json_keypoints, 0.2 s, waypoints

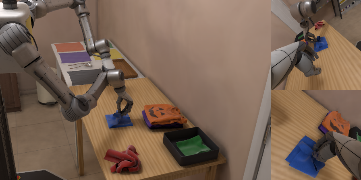R 574 -37 840, -35 0 -94, 94 0 -35, 0, tips 18 48 132, 25 62 135, 7 61 135, -11 56 131. L 538 200 923, 0 0 -100, -26 96 0, 35, tips 14 -25 134, 25 -77 135, 6 -76 135, -12 -77 131. Base. Camera 263 -1555 1747, 23 87 -44, 97 -23 4
{"right": {"points": [616.1, -36.9, 952.6, 564.8, -37.1, 843.7, 583.5, -37.0, 836.7], "thumb": [18.3, 47.6, 131.9], "index": [24.8, 62.3, 135.2], "middle": [7.0, 60.7, 135.3], "ring": [-11.2, 55.9, 131.3]}, "left": {"points": [537.5, 200.2, 1042.8, 530.6, 226.8, 922.8, 545.1, 173.6, 922.9], "thumb": [14.4, -25.3, 134.5], "index": [24.7, -76.7, 135.2], "middle": [6.4, -76.5, 135.2], "ring": [-11.6, -77.3, 131.4]}, "base": [0.0, 0.0, 0.000]}

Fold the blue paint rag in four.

{"right": {"points": [625.6, -37.4, 942.0, 571.9, -37.8, 834.2, 590.8, -37.7, 826.7], "thumb": [19.3, 59.7, 126.8], "index": [23.0, 52.1, 131.0], "middle": [6.6, 55.1, 133.0], "ring": [-11.3, 55.8, 131.3]}, "left": {"points": [537.4, 200.1, 1042.8, 530.6, 226.6, 922.8, 545.0, 173.6, 922.9], "thumb": [14.3, -25.5, 134.5], "index": [24.7, -77.1, 135.3], "middle": [6.5, -77.1, 135.3], "ring": [-11.6, -77.7, 131.4]}, "base": [0.0, 0.1, 0.001]}
